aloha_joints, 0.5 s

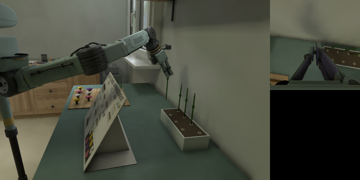R joints 28 106 -82 72 -99 76 39, 950 119 256, 56 8 -82, 14 -99 0, 4. Torso joints 611. Base. Camera 565 -778 465, 20 93 -31, 98 -21 2
[0.486, 1.845, -1.422, 1.255, -1.723, 1.318, 0.684, 0.03, 0.611, 0.000, 0.000, 0.000]

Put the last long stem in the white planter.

[0.720, 1.819, -1.388, 1.352, -1.727, 1.331, 0.665, 0.00, 0.611, 0.000, 0.000, 0.000]
